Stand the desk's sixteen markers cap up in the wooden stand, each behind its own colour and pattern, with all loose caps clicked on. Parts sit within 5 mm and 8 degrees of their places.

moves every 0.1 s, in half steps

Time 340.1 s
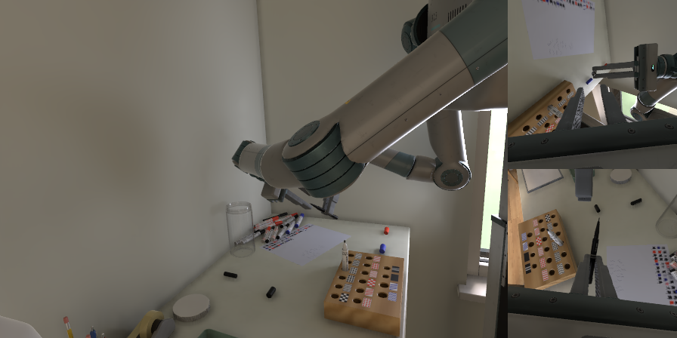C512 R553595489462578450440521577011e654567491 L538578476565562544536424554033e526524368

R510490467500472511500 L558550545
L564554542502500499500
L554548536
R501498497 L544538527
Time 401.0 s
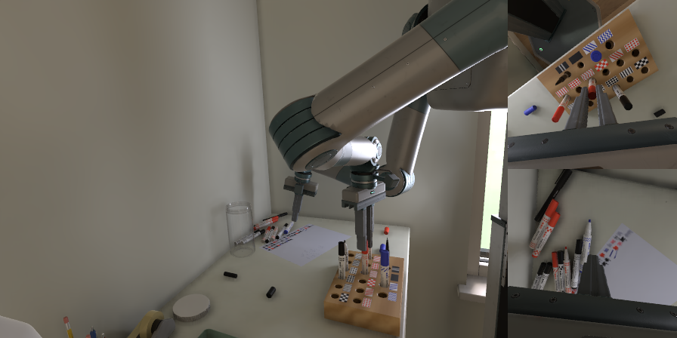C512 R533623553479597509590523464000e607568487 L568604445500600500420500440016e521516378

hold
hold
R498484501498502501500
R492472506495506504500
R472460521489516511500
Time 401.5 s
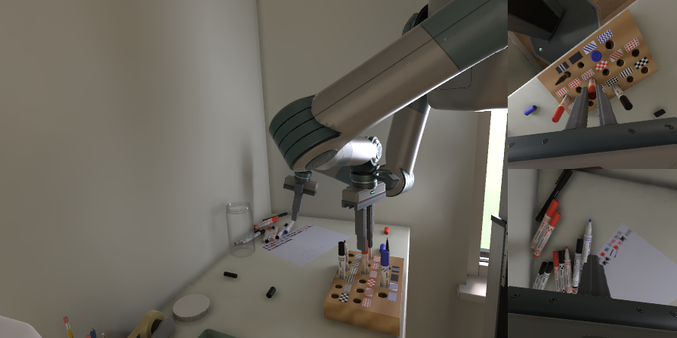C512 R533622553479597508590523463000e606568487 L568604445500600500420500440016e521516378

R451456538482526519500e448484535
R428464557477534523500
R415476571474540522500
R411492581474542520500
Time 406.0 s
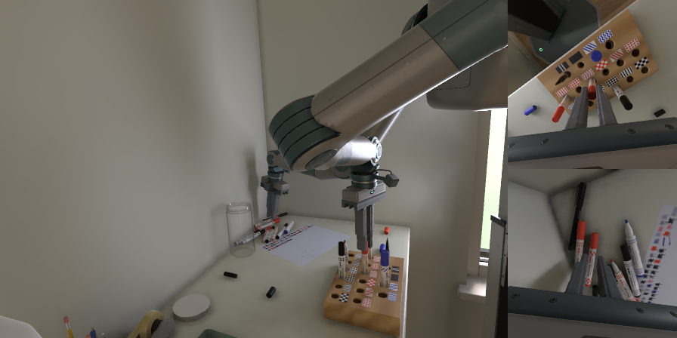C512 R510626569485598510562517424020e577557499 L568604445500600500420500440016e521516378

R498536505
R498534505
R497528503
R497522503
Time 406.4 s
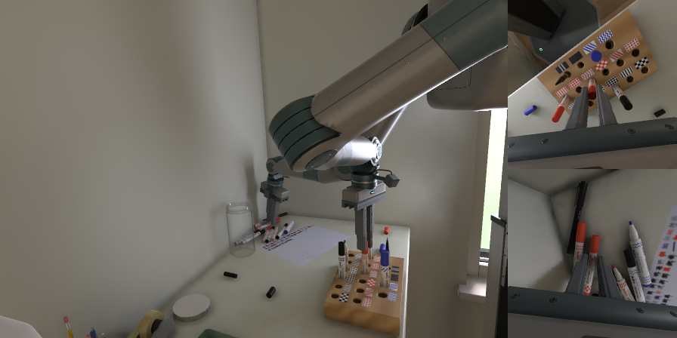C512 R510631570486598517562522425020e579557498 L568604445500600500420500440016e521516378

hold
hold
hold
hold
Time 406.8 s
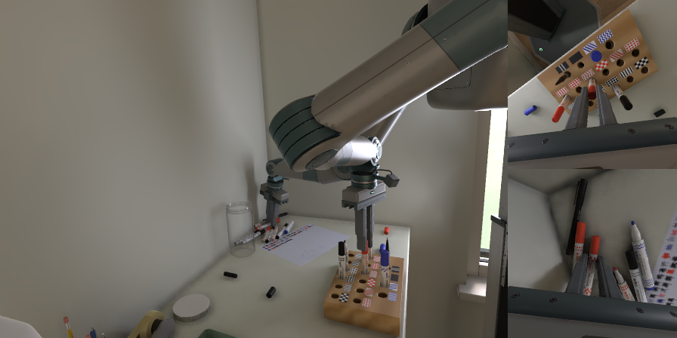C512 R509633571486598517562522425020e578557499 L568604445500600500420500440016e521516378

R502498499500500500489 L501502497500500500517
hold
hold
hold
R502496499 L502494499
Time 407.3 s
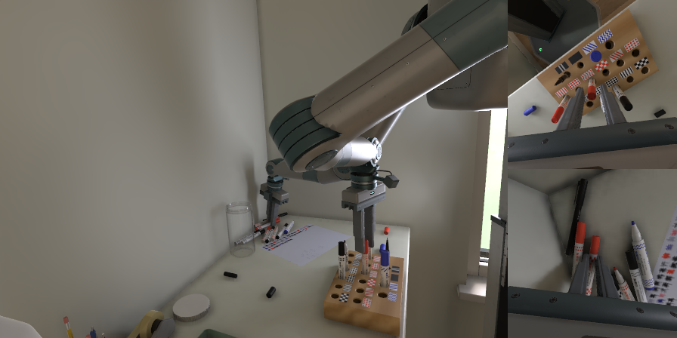C512 R509633571486598517562522425015e578557499 L568604445500600500420500440033e521516378

R503482497 L502480499
R505464491501498502500 L499460498
R505436472503486507500 L491436499501498497500
R506418447508470514500 L478416499501496491500
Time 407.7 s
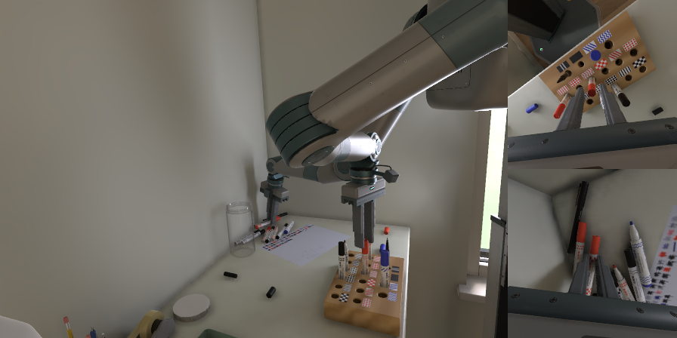C512 R509629570485597517563523426015e579558497 L568600445501600500420500440033e520513378

R504408412514442527500e590546429 L455412502501490482500e466442456
R502408377518416538500e628554428 L436414503502486475500
R501408350522396547500e656554438 L420422506503482471500
R500406331522384552500e667546459 L414424508504482468500
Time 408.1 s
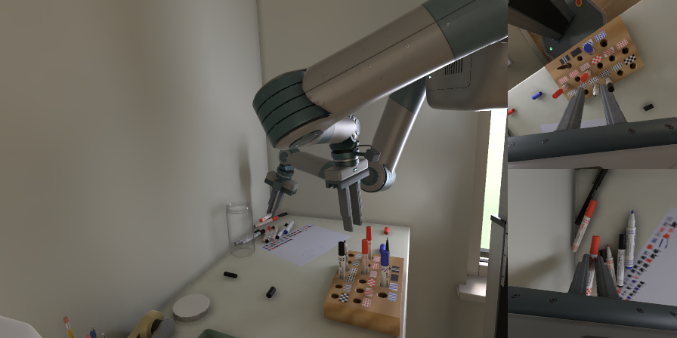C512 R510616555463592516580540455015e596566486 L559587446512599501424509435033e515504370

R501400324523378555500 L411426510503480466500
R501396319523376555500 L411426510505480465500
R506394315523376555500 L411426510505480465500
R510392313522376556500 L411426510506480467500
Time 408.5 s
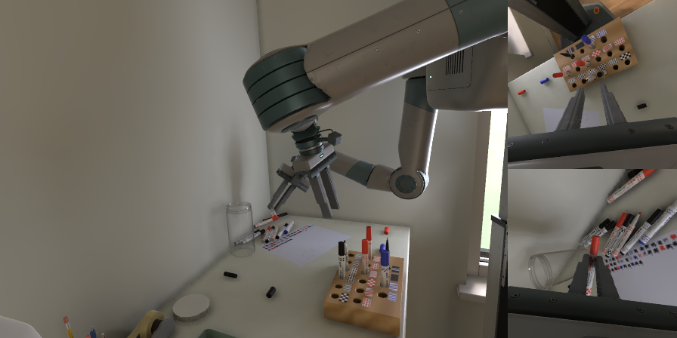C512 R509600529436577494575564514015e620570485 L545576447529596505435523428033e512497361

R515392311522376556500 L409426510504480468500
R520392311522376556500e560490590 L409426510503480466500
R524392312522376556500e526488593 L409426510503482466500
R528394314522376556500e491486595 L409424510503482466500
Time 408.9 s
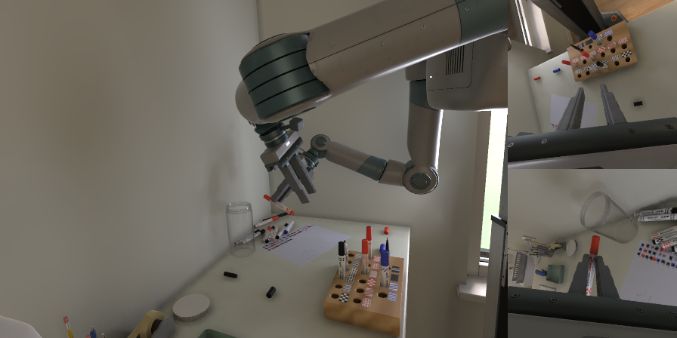C512 R511584500432560459530575559015e632569497 L531564449545589510448535422033e511494359

R531394317522376556500e457484594 L409424510504482468500
R534396320523376555500e425480589 L409424510504480468500
R537402330522382552500e399478575 L411424510504480468500
R537410347520390548500e384476560 L417430509504480468500
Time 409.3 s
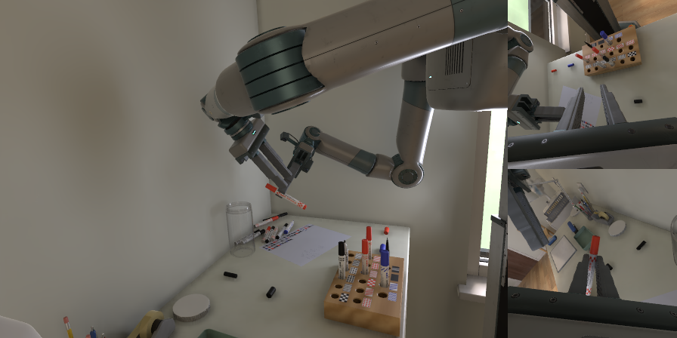C512 R515568473454551427466565567015e625567510 L516553451559579517463545418033e510491362

R531432383516414537500 L439450511504484472500
R523452421511440526500 L469474513504488479500
R514474457506466515500 L508508518501492487500
L536534519
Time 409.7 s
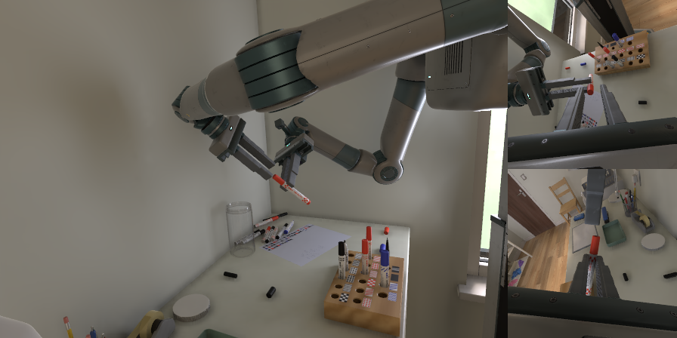C512 R519560457476551417432552552015e612564515 L508547453567570523476550417033e510491367

L546544517
R503496497 L542540512500500500500
L527524508
hold
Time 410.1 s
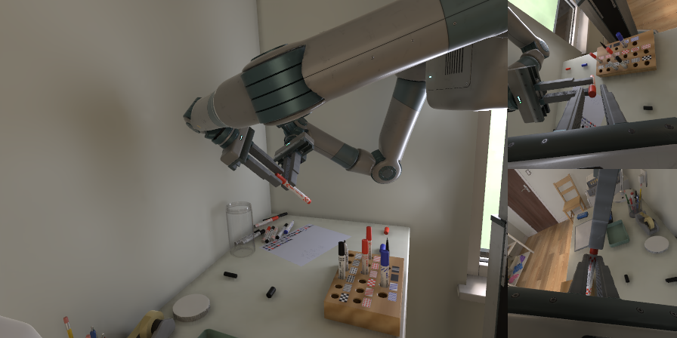C512 R519559457477551417430551550015e611564516 L515554456568569523477550416033e512496367

hold
L504500498
hold
hold
L501498497500500500476
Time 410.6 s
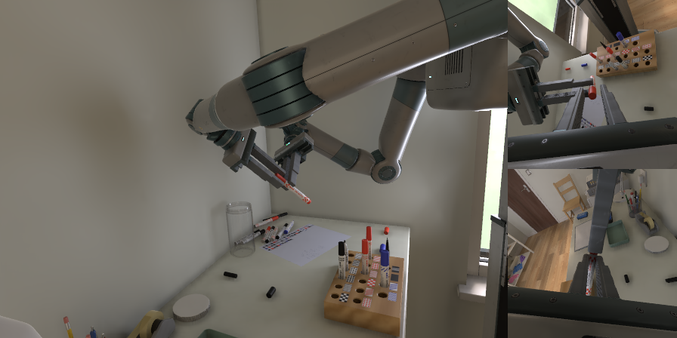C512 R519559457477551417430551550015e610564516 L515554456568569523477550417033e512497367

hold
hold
hold
L504498498
hold
L504498498500500500504
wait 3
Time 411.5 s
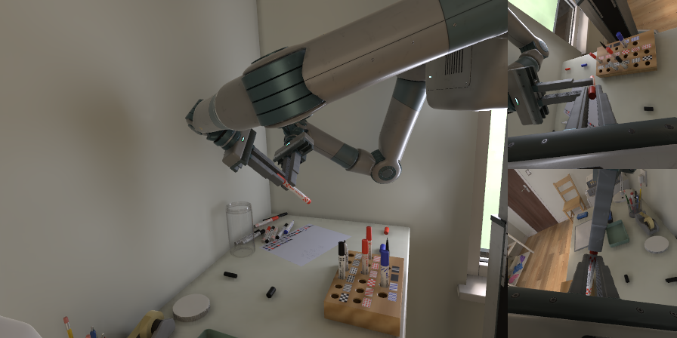C512 R519559457477551417430551550015e611564516 L515554456568569523477550416015e512497367

hold
R501498497500500500531
hold
hold
hold
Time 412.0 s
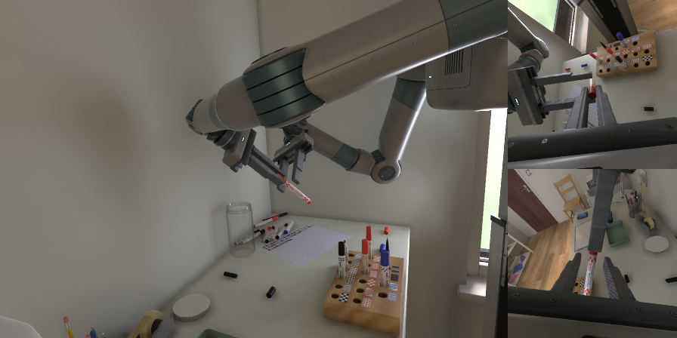C512 R519559457477551417431552550046e610564516 L515554456568569523477550416015e512497367

R505494507 L497494493501500502500
R509488520 L492488486502502504500
R511492545498512496500 L498486475504514509500
R512508575498530490500e555502516 L519490464508530518500e492478482
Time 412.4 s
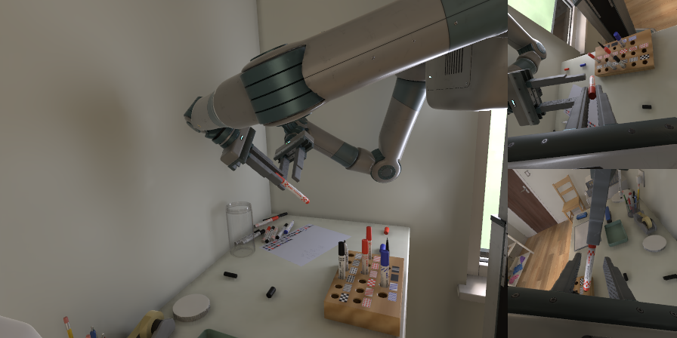C512 R520558461476551417432552552046e611563517 L514553454567571522473550418015e512496366

R509540598496556480500e594512497 L550500455513550529500e493476473
R506576617495580472500e626520464 L583510450515566539500e493478468
R503608625494598466500e638522431 L607520450518576547500e496482469
R502626632492610462500e632522401 L617524453519582549500e497484477
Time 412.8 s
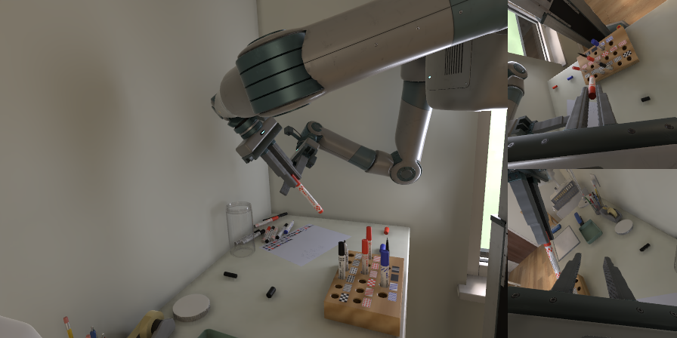C512 R520570478452553430466562571046e628566514 L526555447555583507438546437015e511492361

R505632639494614459500e606518386 L619528452519584550500
R508632647494614455500e571516381 L618528456519586550500
R510624657493612449500e526514391 L616526457519586550500
R516614665493610442500e480514413 L616524462519586550500
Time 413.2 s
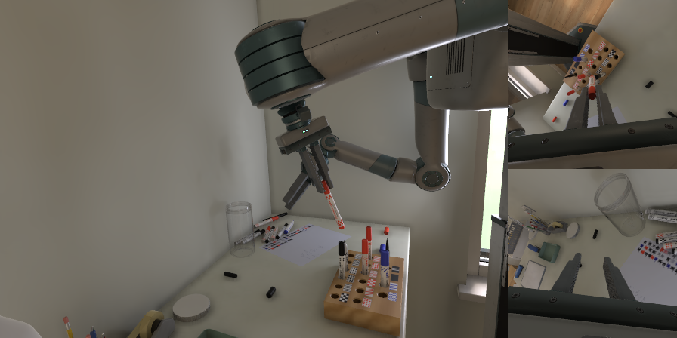C512 R521589501434566463526566570046e642568498 L544560440530595496407528477015e510490360

R519604672490608437500e440512441 L613526465518584549500
R525598676489606433500e408510467 L608532467519578544500
R527592676485606435500 L589550473516564537500
R527586671484606437500 L564576482511546526500
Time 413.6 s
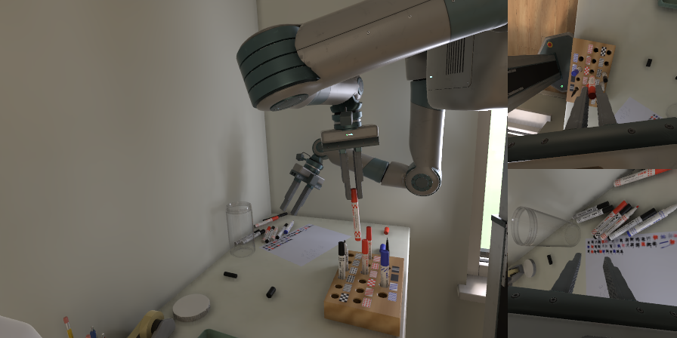C512 R525605528448585491578552536046e632570491 L560566436505600498402505518015e510490366

R526578663484608442500 L539602490506526515500
R524570655483610451500 L521620493
R521560632487600460500 L509616496e528578488
R518546603489584470500 L505598496
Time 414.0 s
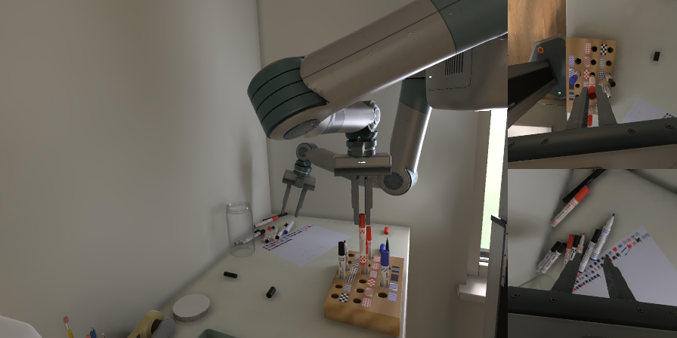C512 R528617552471596505594530483046e613569493 L563583435500600499404501526015e514501368

R512530569493558479500 L504568498
R508514538497534488500
hold
hold
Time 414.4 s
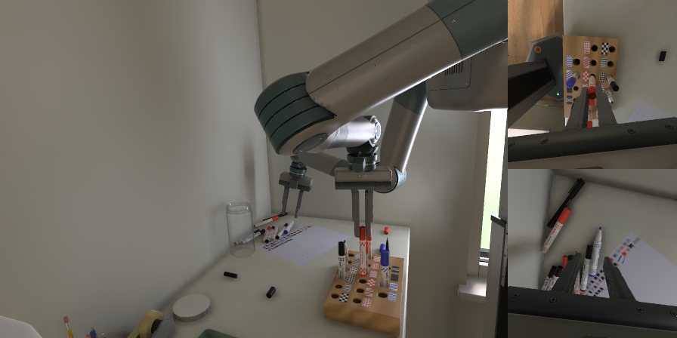C512 R529619558479597508591523464046e604567495 L563590435500600500404500526015e516507367

L503500497
hold
hold
hold
R500508500500500500460 L502502499
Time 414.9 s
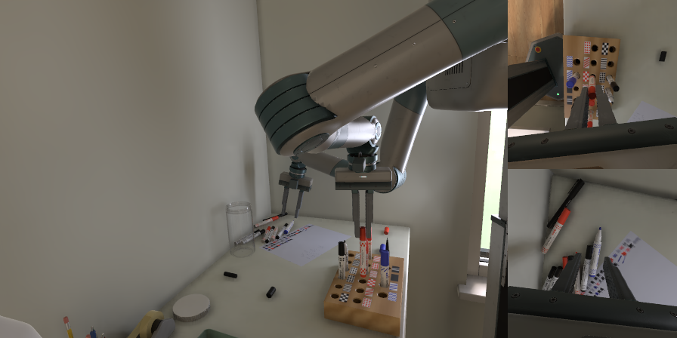C512 R529620558479597508590522464046e604567495 L563590435500600500403500526015e516507367

R498518501500500500460 L500504500
R494534502500500500460 L500508500
R491544504 L500510500
R491544504 L502512499
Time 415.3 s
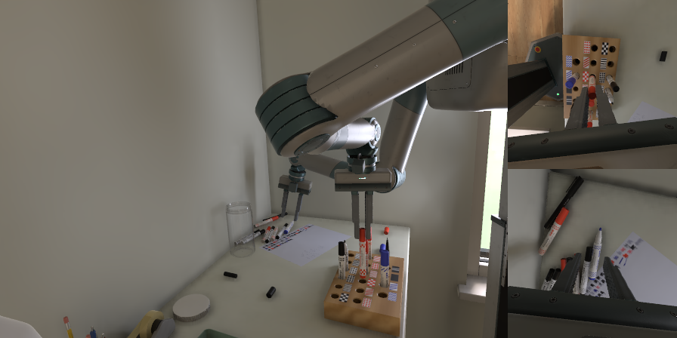C512 R528624559479598508591522464044e604567495 L563591435500600499403500526015e516508367

R494536502501500502460 L501514497
R500526500501500502487 L501514497
R507518495 L501516497
R514512492 L501524497
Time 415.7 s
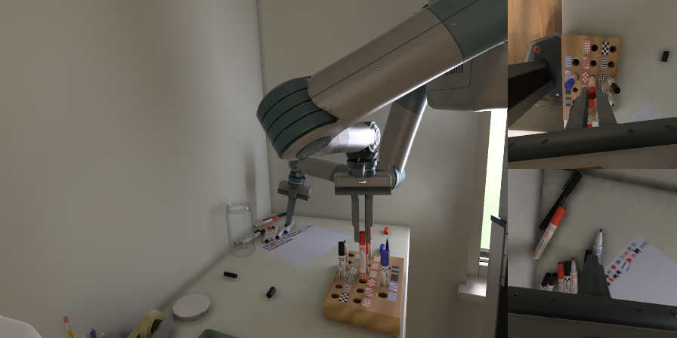C512 R528629559479597508590523464000e604567495 L563594435500600499403500526015e517509367

R519506490 L502538499
R525508487 L502550499
R527506486 L502554499
R527504486 L502542499
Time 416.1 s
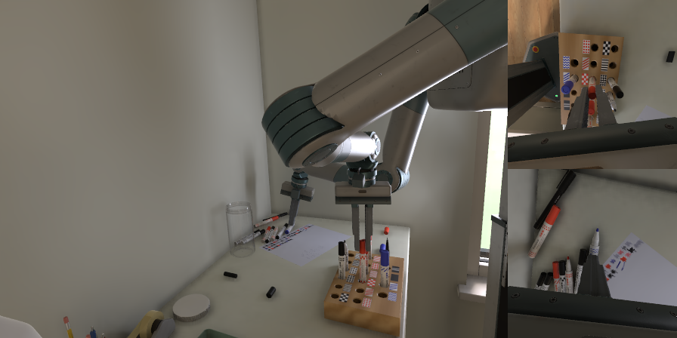C512 R531630558478597509590523464000e607568493 L563600435500600499404500526015e519512367

R525498487499500498500 L501528497
R520482485
R509464481
R498454475
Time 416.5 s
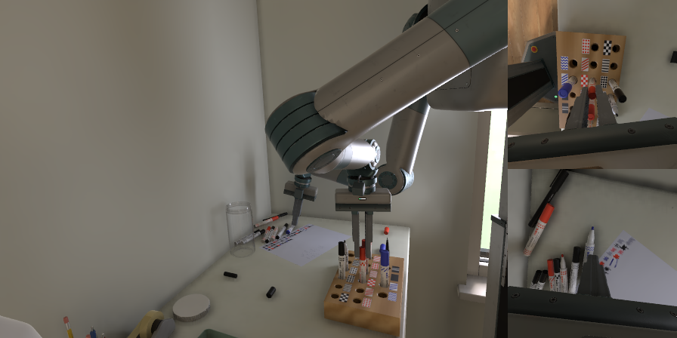C512 R534628556479597508590522464000e609569491 L563604435500600500403500526015e519514367

R491458469
R489472474
R493484483
L502500499
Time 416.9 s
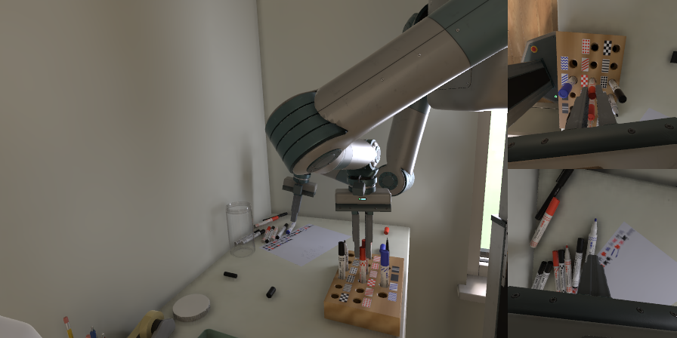C512 R532623552479597508590522464000e608568489 L563604435500600500403500526015e519514366

hold
hold
R500482496501500502540
R497464493502500504540
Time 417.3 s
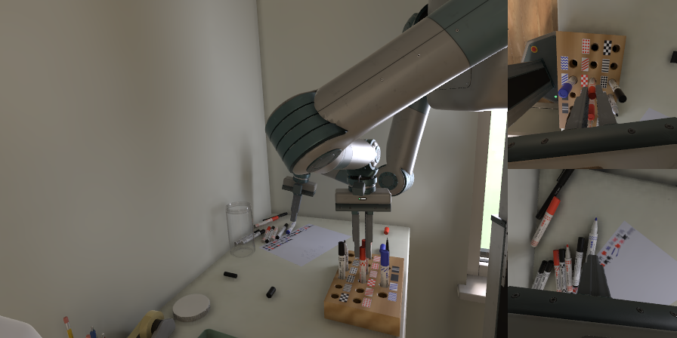C512 R532623552479597508590522464002e608568489 L563604435500600499403500526015e519514367

R490440482506500508540
R488432472507500512513
R489464468508502514500
R494508470
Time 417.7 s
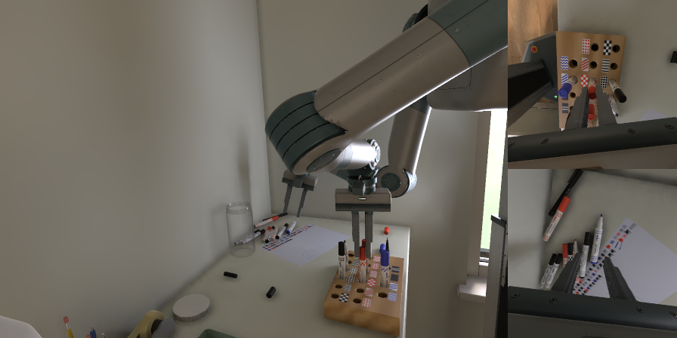C512 R530614549474596511589528464046e608569485 L563604435500600499403500526015e520514367

R496544480e519502479
R497558488499500503500
R499544494
hold
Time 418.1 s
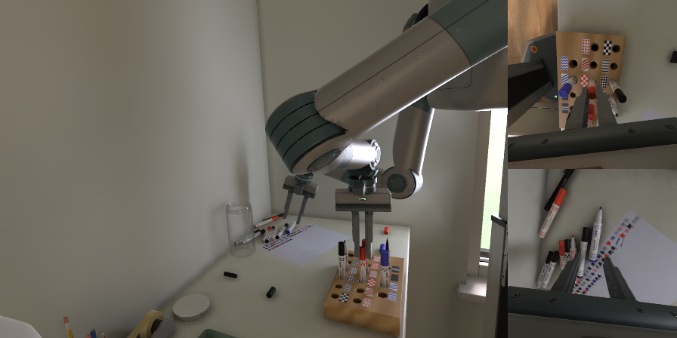C512 R529622547472595512588530464046e611569482 L563604435500600500403500526015e520514367

R501508497
hold
hold
hold
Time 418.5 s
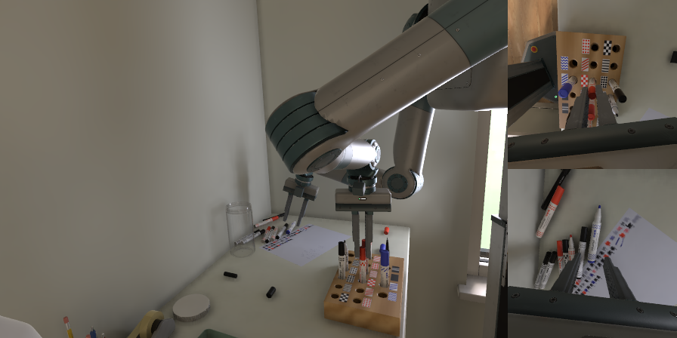C512 R529623546472595512588531464046e611569482 L563604435500600500403500526015e520514367

R498506501500500500475
R496516502
R492528501
R490534502
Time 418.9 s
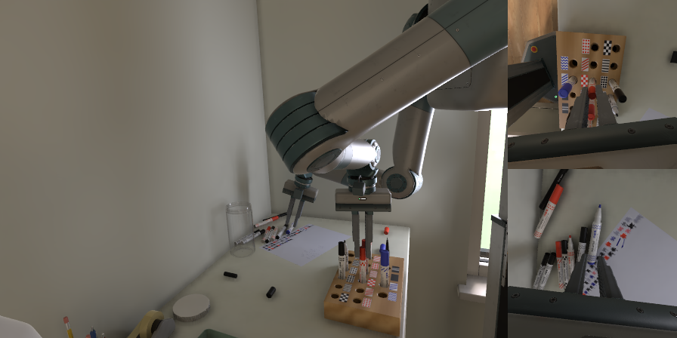C512 R529626547472595512588530464021e611569482 L563604435500600500403500526015e520514367

R490536502
R491534504
R493528503
R494520502
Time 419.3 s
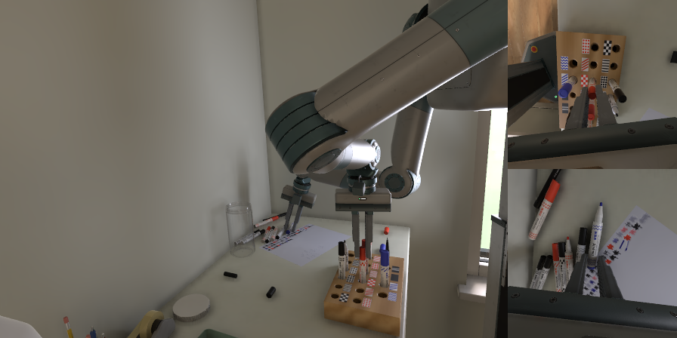C512 R527631547472595512588530464021e610569483 L563604435500600500403500526015e520514367

R497512499
hold
hold
hold
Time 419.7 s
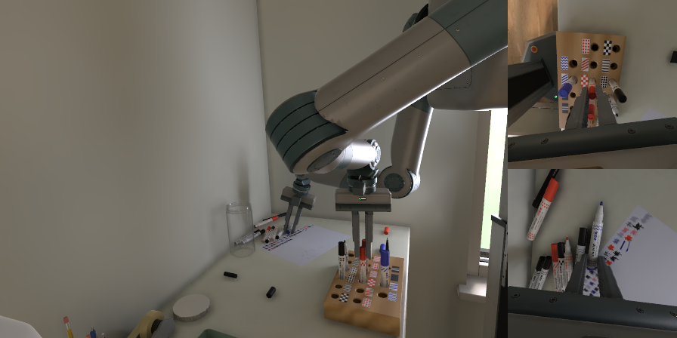C512 R527632547472595512588530464021e609569483 L563604435500600500403500526015e520514367

R502500499501500502489 L500500500500500500520
hold
hold
hold
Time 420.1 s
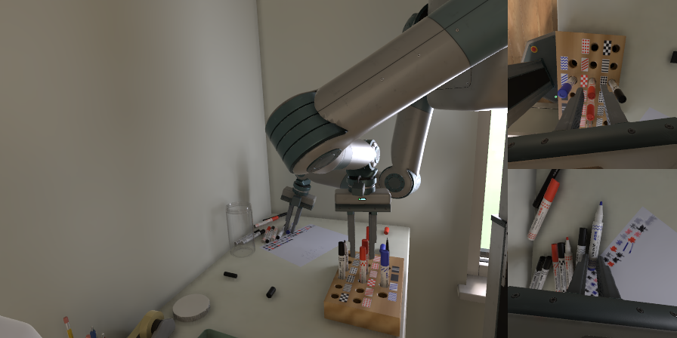C512 R526632548471595512588531464017e610569483 L563604435500600499403500526035e520514367

R502498499 L502496499
R505484496500500500504 L501480497
R508466492498498501500 L499462498
R510438472501488506500 L490436496498490494500e482466488
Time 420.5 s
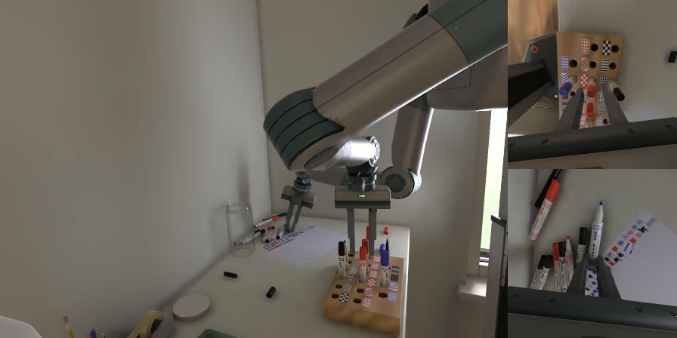C512 R527630547471595512588531464017e610569483 L563601435500600500403500526035e519513367

R510416446500472515500 L473420494493480490500e478456479
R504404403502446530500 L448418490487460479500e476448464
R498400366504422544500 L427424487483446470500
R493406336504404555500 L411432486478432464500
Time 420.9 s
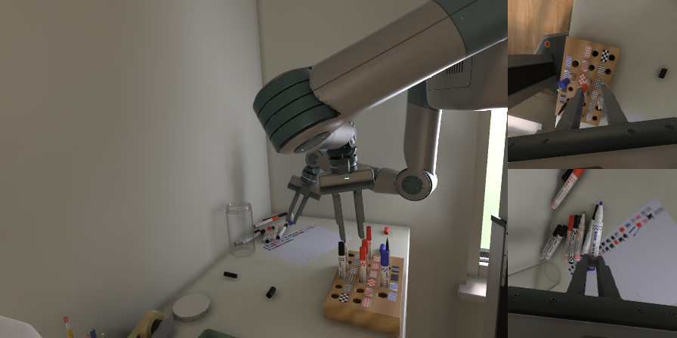C512 R527616533455589503589545490017e620570479 L555589434512599494401512505035e516506363

R492412317502394562500 L406436488476428460500
R494420307501388565500 L402438489476424458500
R499426303501386565500 L401438492476424458500
R502432301501384565500 L399436493476424458500
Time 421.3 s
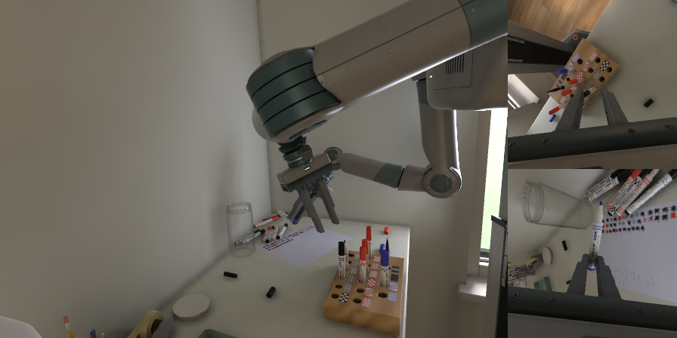C512 R526604504436571472561570537017e641569481 L539580432537593491412531464035e514500356

R509434301501384565500e550492572 L397436494476424458500
R513438301501384565500e516496574 L397436494476424458500
R516438302500384565500e482500571 L396436496476424458500
R521440304502384566500e450502567 L396436496476424458500
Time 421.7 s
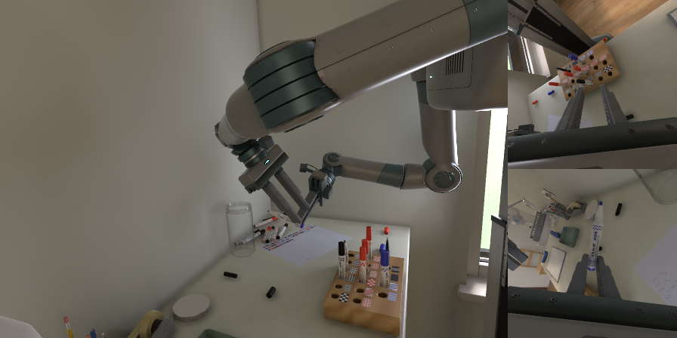C512 R527595473445551434504580559017e646568491 L523570432559581499443541428035e513497354

R523442308501386565500e421504560 L400438499476426460500
R525444318502390562500e398504546 L415450499478432464500
R525450335503398558500e384504534 L439466504481442471500
R522462373502420545500e398502520 L482498508487460479500
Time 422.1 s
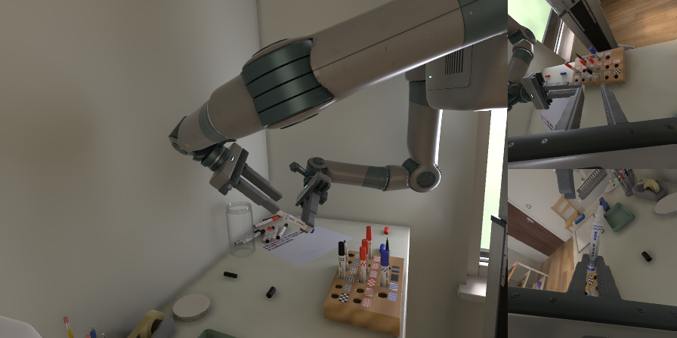C512 R530588448471540413453573549017e634569499 L511563432571570513477539411035e512496356

R516474415501444532500 L521526513493476488500
R511486454501468517500 L552548515
R507492480499484509500 L565556516
L560552514
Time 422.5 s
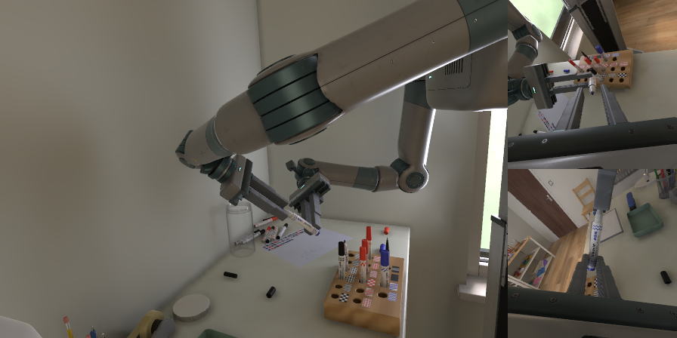C512 R532584438488537408432565535017e625569500 L516570434573566518489537408035e514501355

L548540510
L531524506e503512503
Le501502502
hold
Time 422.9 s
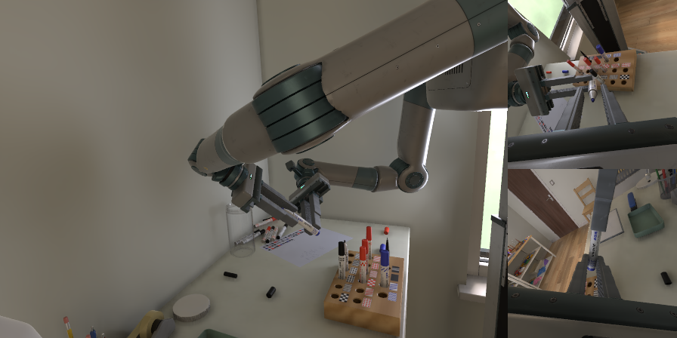C512 R532584438489537408432565534017e624569500 L521574435573566518489537408035e515504354

R502498499 L504500498
hold
hold
L502498499500500500476
hold
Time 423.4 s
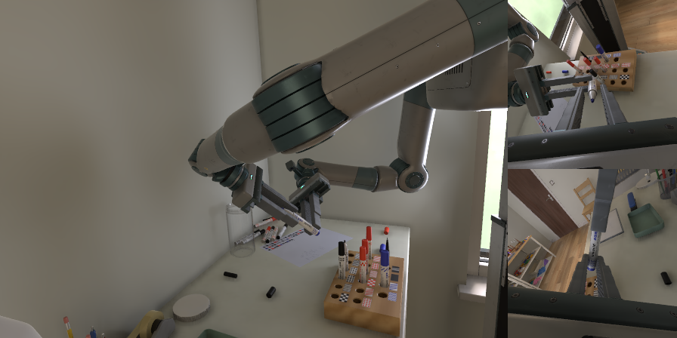C512 R532584438489537408432565534017e624569500 L521574435573566518489537408019e515504354

hold
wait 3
R502498499500500500529
hold
hold
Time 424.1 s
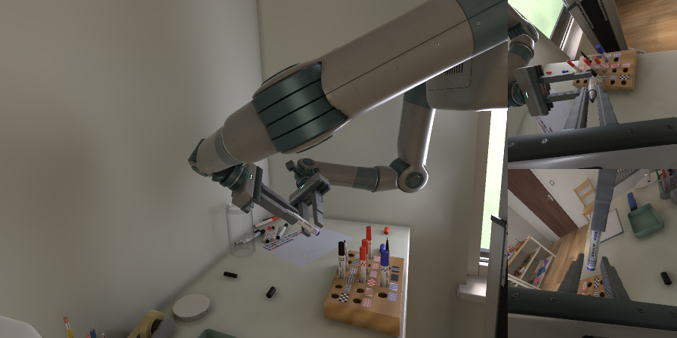C512 R532584438489537408432565534047e624569500 L521574435573566518489537408017e515504354

hold
R503496507 L498494496498498501500
R504490524500502500500 L491488489498496501500
R501488554500512496500 L495482483491484504500
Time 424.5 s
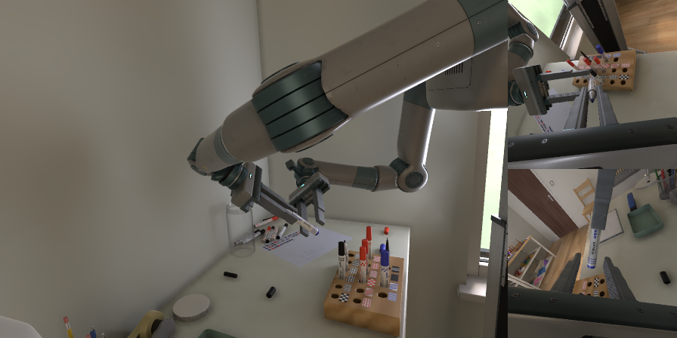C512 R532584439488537408432565535046e624569501 L520574435572567518490537407017e515504354

R496490587501530487500 L510480476482466508500
R485502613503554477500e564496512 L537484475472446512500
R473516631503578466500e582498489 L564490477463426516500e514462375
R469528637504592459500e587500465 L583494480461418515500e513446382
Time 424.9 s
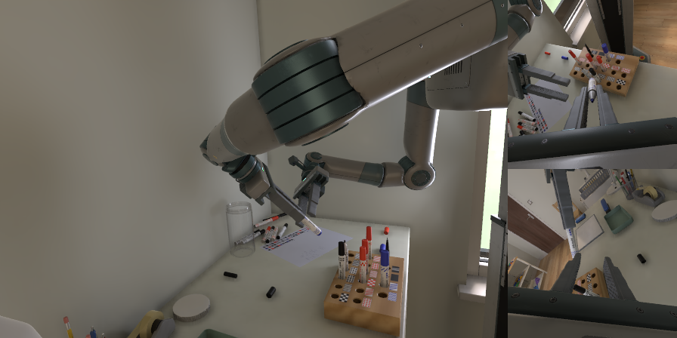C512 R529585456468541415454572552046e633568504 L525572431561575526515522404017e516500340

R466534636504596457500e577500452 L590496481461416515500e509440403
R468536633502594460500e560502442 L586496483462418514500
R470538630503590462500e541502437 L583498484464424513500
R475538626501584462500e522504434 L578498484465426510500
